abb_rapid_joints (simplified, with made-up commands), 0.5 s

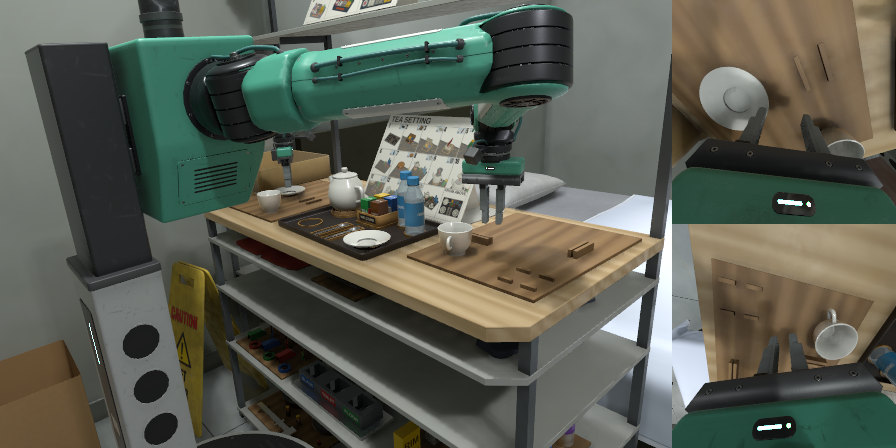R joints 102 67 -116 111 89 -75 21, 518 -386 112, 0 0 -100, -36 93 0, 16. L joints 63 67 -72 100 -101 85 -4, 556 431 74, 0 0 -100, -59 -80 0, 52. Torso joints 693. Base. Camera -306 -942 427, 58 76 -30, 78 -63 -8
T_ROB_R: MoveAbsJ [102.2,67.4,-116.0,110.9,89.0,-74.5,21.5], v10, fine, tool0;
T_ROB_R: g_MoveTo 16.0;
T_ROB_L: MoveAbsJ [63.4,66.7,-72.1,99.9,-101.2,85.0,-4.4], v10, fine, tool0;
T_ROB_L: g_MoveTo 52.1;
Set_torso [692.8];
Set_base [0.0,0.0,0.0];

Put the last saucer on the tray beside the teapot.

T_ROB_L: MoveAbsJ [62.8,66.1,-71.7,92.5,-101.2,83.5,-8.1], v100, fine, tool0;
Set_base [0.1,0.0,0.0];
